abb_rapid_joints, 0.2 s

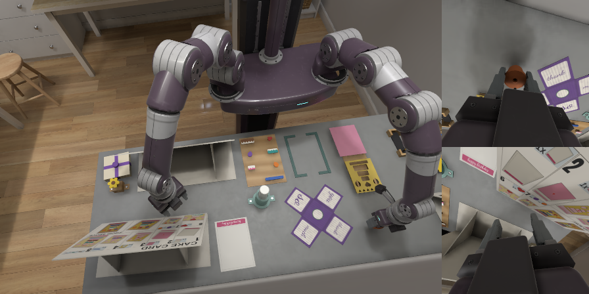R joints 32 30 22 87 1 40 -70, 426 -417 216, 0 1 -100, 60 -80 0, 64. L joints 9 69 8 65 -1 38 -8, 561 269 58, 0 1 -100, 1 -100 -1, 42. Torso joints 815. Base. Camera 668 -259 1005, -47 2 -88, 14 99 -5
T_ROB_R: MoveAbsJ [32.3,30.4,22.0,87.3,0.7,40.4,-69.5], vmax, fine, tool0;
T_ROB_R: g_MoveTo 64.0;
T_ROB_L: MoveAbsJ [9.0,69.5,7.5,65.1,-0.5,37.5,-8.0], vmax, fine, tool0;
T_ROB_L: g_MoveTo 41.9;
Set_torso [814.9];
Set_base [0.0,0.0,0.0];

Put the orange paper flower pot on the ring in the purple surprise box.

T_ROB_R: MoveAbsJ [32.2,30.4,22.0,87.3,0.7,40.4,-69.5], vmax, fine, tool0;
T_ROB_L: MoveAbsJ [3.9,64.1,11.1,72.4,0.1,32.6,-2.9], vmax, fine, tool0;
T_ROB_L: g_MoveTo 36.9;
Set_base [0.1,0.0,0.0];
